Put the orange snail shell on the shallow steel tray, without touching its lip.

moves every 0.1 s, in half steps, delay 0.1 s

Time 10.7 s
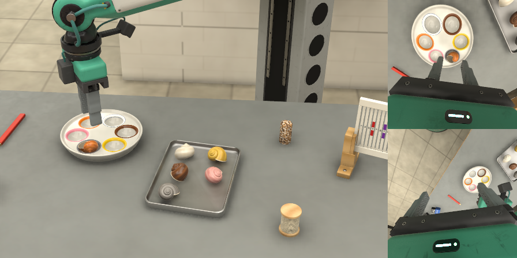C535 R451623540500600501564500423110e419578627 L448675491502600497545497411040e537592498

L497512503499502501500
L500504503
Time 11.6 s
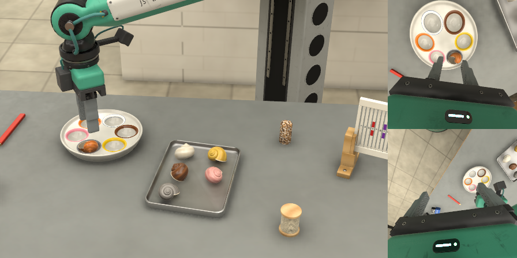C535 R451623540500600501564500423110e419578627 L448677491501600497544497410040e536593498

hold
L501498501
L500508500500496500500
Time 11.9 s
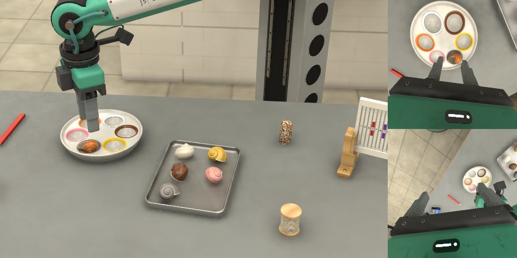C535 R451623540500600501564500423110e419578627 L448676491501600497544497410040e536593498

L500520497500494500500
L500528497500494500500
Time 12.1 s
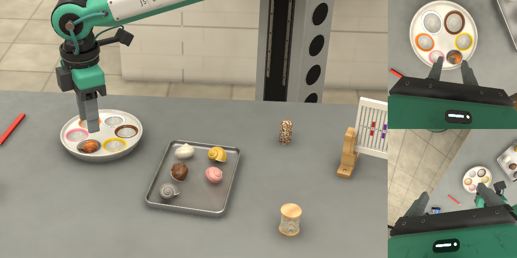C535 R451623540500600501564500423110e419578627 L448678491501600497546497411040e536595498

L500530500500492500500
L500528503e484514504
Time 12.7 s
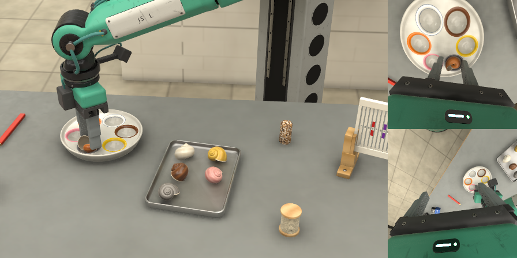C535 R451623540500600501564500423110e419578627 L448686490503600497550496414040e534598499

L503500497
hold
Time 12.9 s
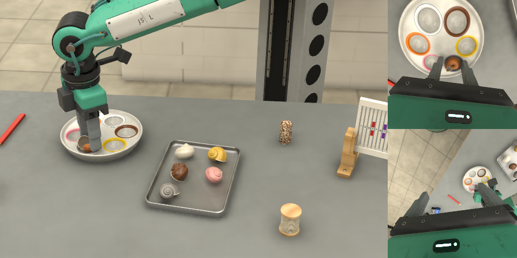C535 R451623540500600501564500423110e419578627 L448686490502600497550496414040e534598498

hold
hold
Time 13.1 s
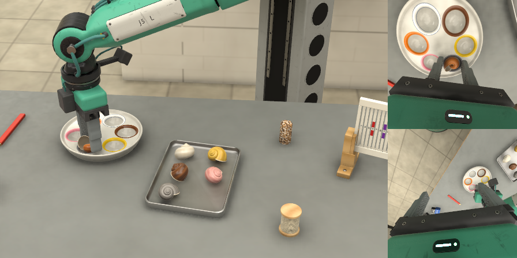C535 R451623540500600501564500423110e419578627 L448686490502600497550496414040e534598498

hold
L500498503500500500497
L501498501500500500496
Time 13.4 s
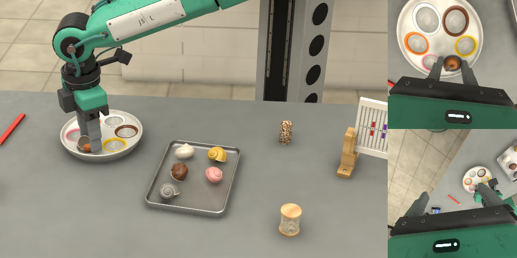C535 R451623540500600501564500423110e419578627 L448687490502600497550496414037e534598498

hold
L501496504500500500497
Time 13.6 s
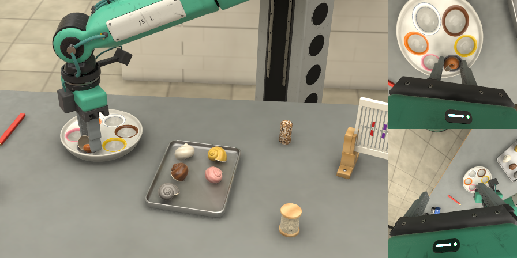C535 R451623540500600501564500423110e419578627 L448687489502600497550496414036e534598498

hold
L500498503
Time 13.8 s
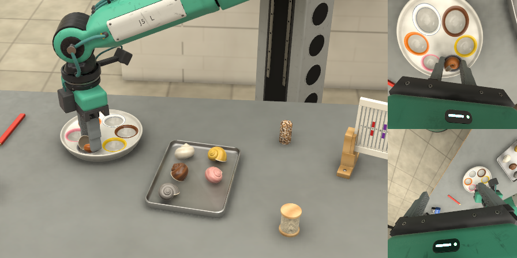C535 R451623540500600501564500423110e419578627 L448686490502600497550496414034e534598498

hold
hold
hold
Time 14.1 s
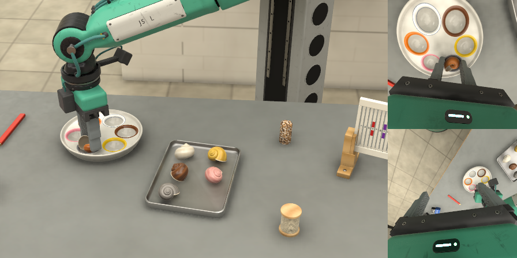C535 R451623540500600501564500423110e419578627 L448687490502600497550496414034e534598498

L500490503
L501478501
L504462502
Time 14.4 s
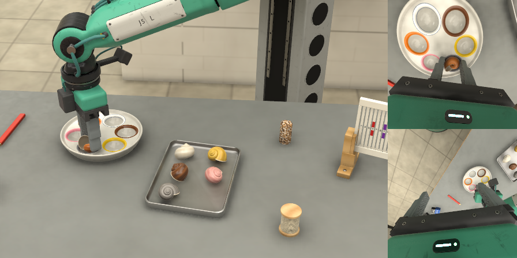C535 R451623540500600501564500423110e419578627 L448685490502600497550496413034e534597498

L508448500
L529442487
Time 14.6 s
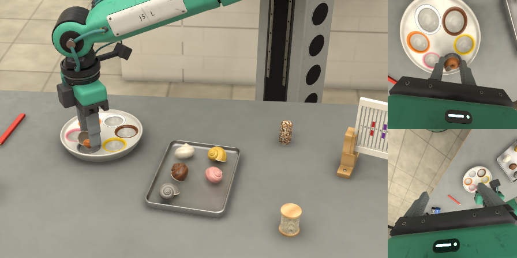C535 R451623540500600501564500423110e419578627 L449681489502600497550496414034e536595498

L553448469e550474488
L573466455e567484483
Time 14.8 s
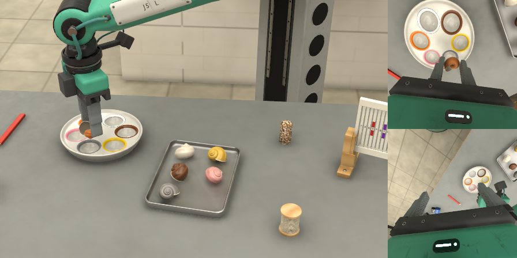C535 R451623540500600500564500423110e419578627 L452675487502600497550496414034e542592497

L586486451e574494482
L590496447e575502483
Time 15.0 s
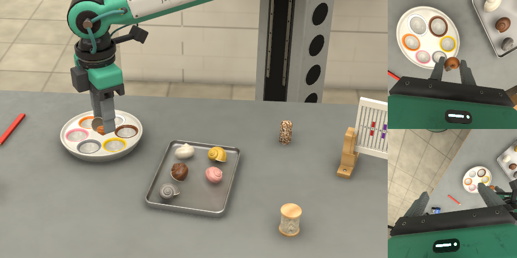C535 R451623540500600500564500423110e419578627 L461672482502600497550496414034e551591494

L588496447e577504488
L587498450e574508490
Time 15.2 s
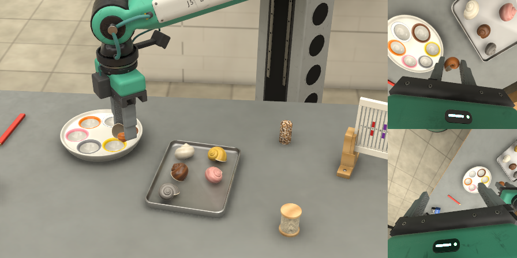C535 R452623539500600501564500423110e419578627 L471672475502600497550497413034e560591493

L589498448e574510493
L590500447e571512496
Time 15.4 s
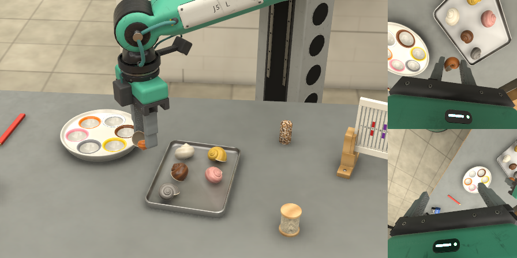C535 R451623540500600501564500423110e419578627 L481672469502600497550497413034e569592492

L586506451500500500500e564518497
L570514458e551524498
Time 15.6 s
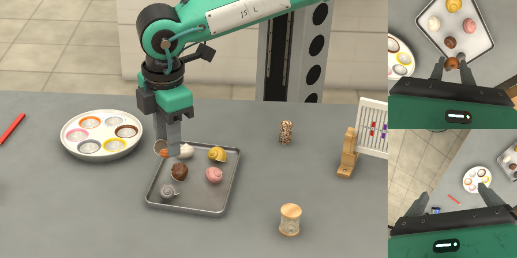C535 R451623540500600500564500423110e419578627 L491673463502600497550497413034e578593492

L552520470e533532497
L529520484e516530496
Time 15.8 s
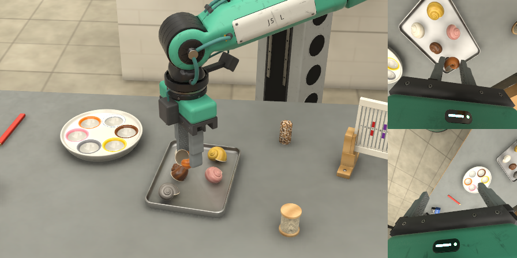C535 R452623540500600501564500423110e419578627 L498675458502600497550497413034e583597491

L514518495e503518497
L504510502
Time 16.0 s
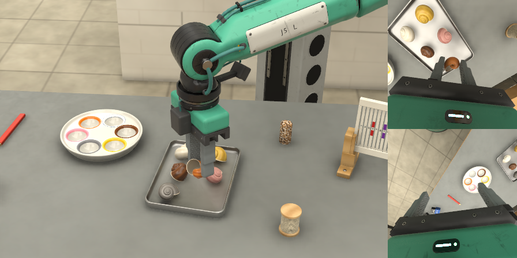C535 R451623539500600501564500423110e419578627 L500677457502600497550497413034e584599491

hold
hold
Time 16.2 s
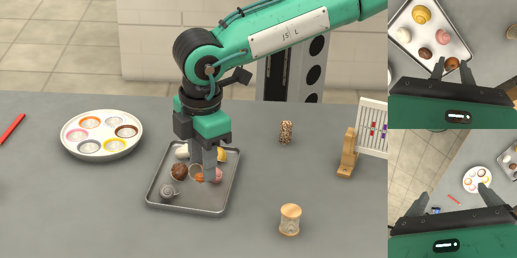C535 R451623540500600501564500423110e419578627 L501678457502600497550497414034e584599491

hold
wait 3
L498496504
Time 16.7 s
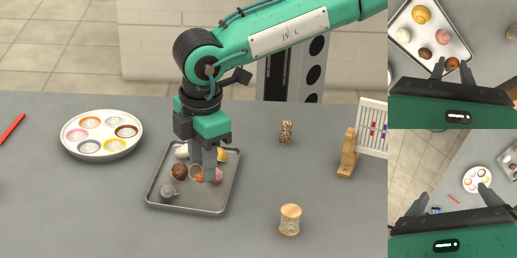C535 R451623540500600501564500423110e419578627 L501678457502600497550496414034e584599491

hold
hold
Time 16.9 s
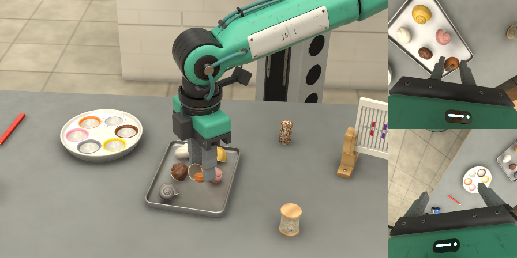C535 R451623540500600501564500423110e419578627 L501678457502600497550496414034e584599491

hold
L501506501
L501516499
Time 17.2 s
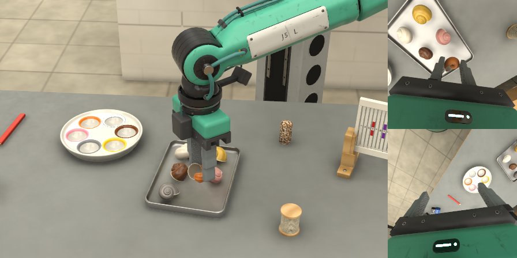C535 R451623540500600501564500423110e419578627 L501679457502600497550496414034e583599491

L501526499
L500530500
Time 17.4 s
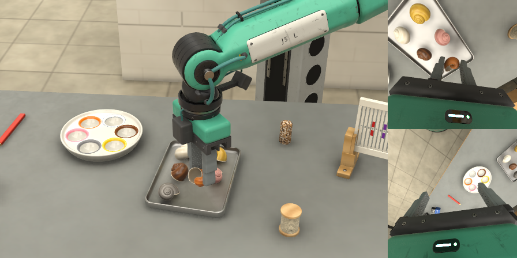C535 R451623540500600501564500423110e419578627 L501682456502600497550496414034e583600491

L500526503
L500518503
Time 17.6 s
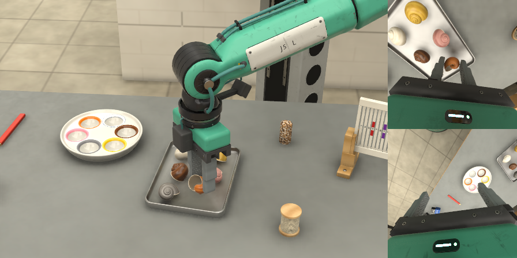C535 R451623539500600501564500423110e419578627 L501685456502600497550496414034e582602491

L500512503
L500506503
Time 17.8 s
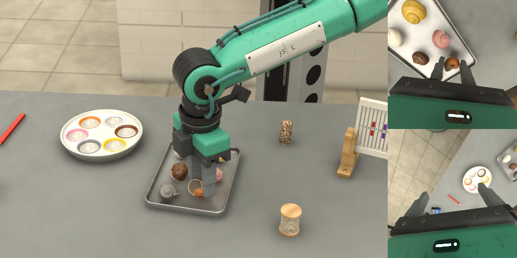C535 R451623540500600501564500423110e419578627 L501687456502600497550496414034e582602491

hold
hold
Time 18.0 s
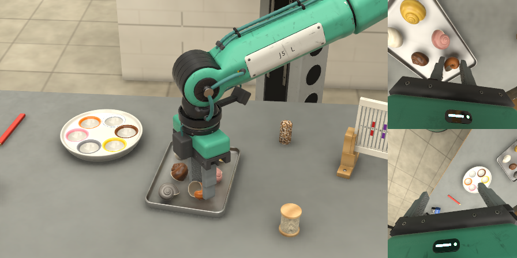C535 R451623540500600501564500423110e419578627 L501687456502600497550496414034e582603491

L501500504500500500515
hold
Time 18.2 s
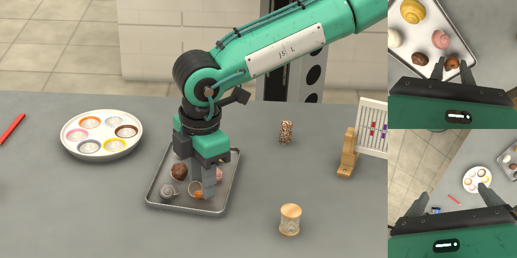C535 R451623540500600501564500423110e419578627 L501687456502600497550496414042e582603491

L501498501
hold
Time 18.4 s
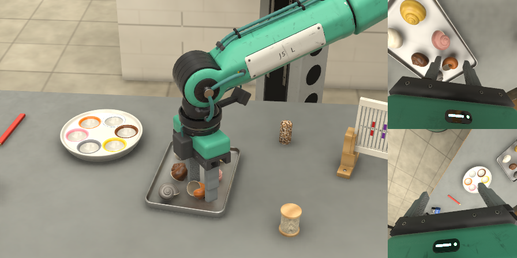C535 R451623540500600501564500423110e419578627 L501688456502600497550496414049e582603491

L500492503
L500484503
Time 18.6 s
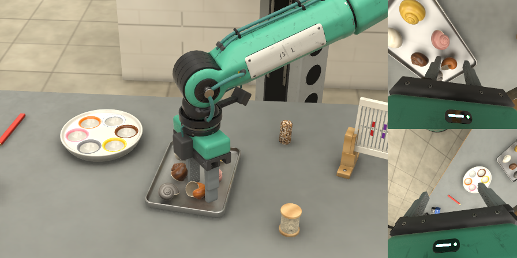C535 R451623540500600501564500423110e419578627 L501687456502600497550496414049e582603491

L500470503e496486501
L501454504
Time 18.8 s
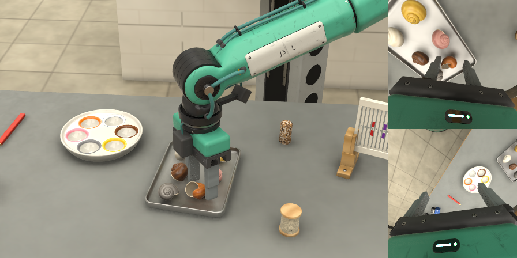C535 R451623539500600501564500423110e419578627 L501685456502600497550497414049e582601491

L501438507
L503426511
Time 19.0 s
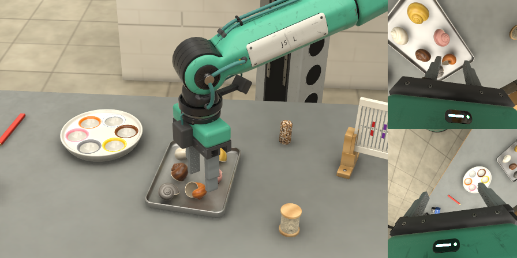C535 R451623540500600501564500423110e419578627 L501678457502600497550497414049e584599491

L507422521
L508422531e515472507
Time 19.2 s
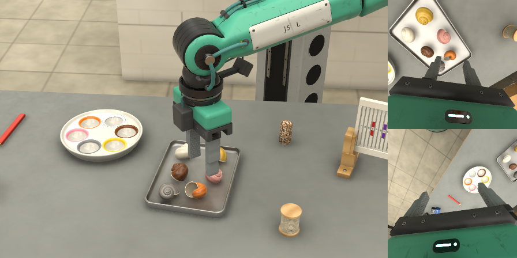C535 R451623540500600501564500423110e419578627 L501670458502600497550497413049e586597492

L506436533
L505458526
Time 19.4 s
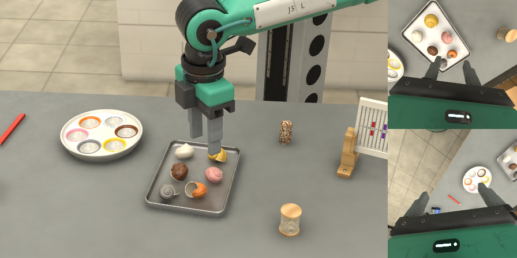C535 R451623540500600501564500423110e419578627 L502663462502600497550496413049e588594493

L504478516
L501490507
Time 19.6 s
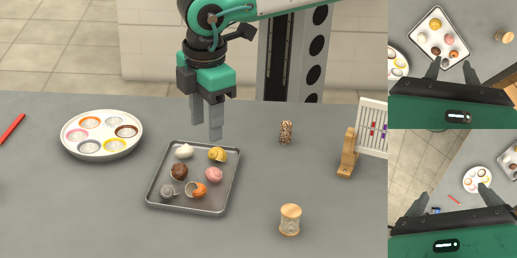C535 R451623540500600500564500423110e419578627 L502660463502600497550497414049e589593493

hold
hold
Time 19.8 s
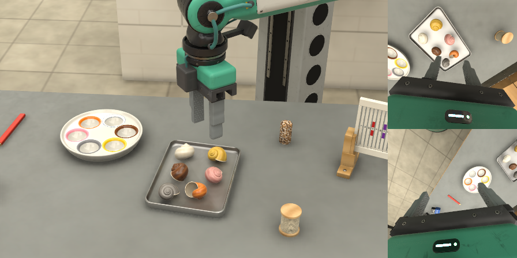C535 R451623539500600501564500423110e419578627 L502660463502600497550497414049e589593493

hold
hold
